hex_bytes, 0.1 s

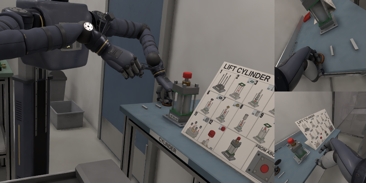R 16 221 1054, 48 71 52, 74 0 -68, 11, tips 15 28 124, 15 65 125, 6 43 74, -10 40 66, -21 39 60. L 166 431 1400, 0 100 0, -74 0 68, 0, tips 18 -36 106, 19 -55 107, 6 -43 69, -10 -40 61, -20 -39 55. Base. Camera 427, 2 26 97, 100 -9 0

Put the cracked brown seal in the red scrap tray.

800800800800800800E14800800800800800800800800800800800800800800800800800800800800800FF28008008008008008008008008008008008007FE7F37F0800800800
